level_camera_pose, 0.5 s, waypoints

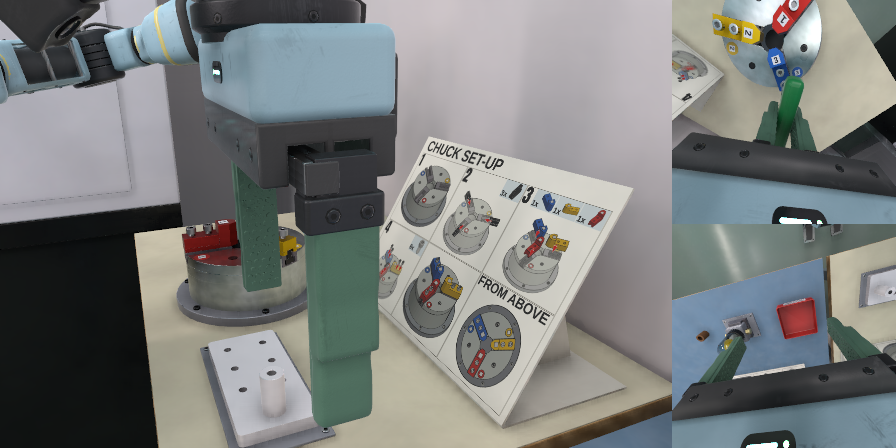R -22 113 217, 0 100 0, -36 0 93, 110. L -155 148 968, 1 100 -1, -78 1 62, 17. Base. Camera 413, -1 31 95, 100 2 0
R494528304500600500464500593110 L461537492501600499422501562017 B500500500

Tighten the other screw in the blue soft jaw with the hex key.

L462535491501600499405501469000
